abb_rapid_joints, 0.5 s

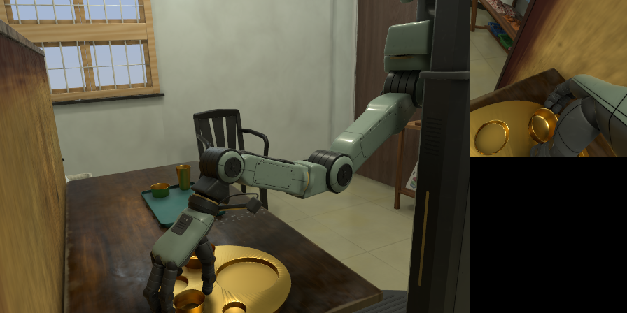R joints -104 58 53 5 -74 -7, -153 785 757, 0 0 -100, -37 93 0, 74, tips 20 9 149, 31 102 150, 8 102 150, -13 48 78. Torso joints 364. Base. Camera -744 913 1185, 90 -36 -25, -39 -92 -5
MoveAbsJ [-104.1,58.5,52.7,4.7,-74.3,-7.1], vmax, fine, tool0;
g_MoveTo 73.5;
Set_thumb [19.5,9.4,148.9];
Set_index [30.9,102.0,150.4];
Set_middle [8.3,102.0,149.8];
Set_ring [-13.4,48.5,78.5];
Set_torso [363.6];
Set_base [0.0,0.0,0.0];

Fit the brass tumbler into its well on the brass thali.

MoveAbsJ [-104.1,61.1,54.8,4.6,-79.0,-6.7], vmax, fine, tool0;
g_MoveTo 73.1;
Set_thumb [19.5,10.4,148.9];
Set_index [30.8,102.3,150.4];
Set_middle [8.3,102.2,149.8];
Set_ring [-13.4,48.7,78.8];
Set_base [-0.2,0.0,0.0];
